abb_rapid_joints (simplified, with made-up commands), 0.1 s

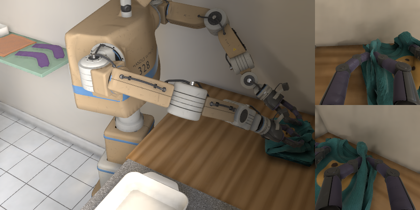R joints 92 15 -124 73 -7 -32 -145, 673 -102 998, 86 27 -44, 29 -96 -3, 1, tips 0 -15 144, 0 3 146. L joints 96 -7 -140 58 -13 -28 -120, 679 16 997, 86 -27 -44, -28 -96 3, 1, tips 0 16 145, 0 -1 145. Torso joints 543. Base. Camera 440 -1007 1720, -24 78 -58, 96 29 0
T_ROB_R: MoveAbsJ [92.1,14.7,-124.5,73.1,-7.1,-32.0,-145.3], v10, fine, tool0;
T_ROB_R: g_MoveTo 0.8;
T_ROB_R: Set_thumb [0.0,-14.6,144.2];
T_ROB_R: Set_index [0.0,2.9,146.1];
T_ROB_L: MoveAbsJ [95.9,-7.4,-139.8,58.3,-13.3,-27.5,-119.9], v10, fine, tool0;
T_ROB_L: g_MoveTo 1.0;
T_ROB_L: Set_thumb [0.0,16.1,144.7];
T_ROB_L: Set_index [0.0,-1.5,145.3];
Set_torso [543.5];
Set_base [0.0,0.0,0.0];

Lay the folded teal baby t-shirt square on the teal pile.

T_ROB_R: MoveAbsJ [91.0,14.0,-125.8,71.3,-4.9,-31.5,-145.6], v80, fine, tool0;
T_ROB_R: g_MoveTo 0.0;
T_ROB_R: Set_thumb [0.0,15.4,126.7];
T_ROB_R: Set_index [0.0,-40.0,108.4];
T_ROB_L: MoveAbsJ [93.4,-6.9,-137.8,55.9,-12.3,-27.6,-123.4], v100, fine, tool0;
T_ROB_L: g_MoveTo 0.0;
T_ROB_L: Set_thumb [0.0,-14.8,126.8];
T_ROB_L: Set_index [0.0,39.8,109.0];
Set_torso [542.7];
Set_base [0.2,0.0,0.0];
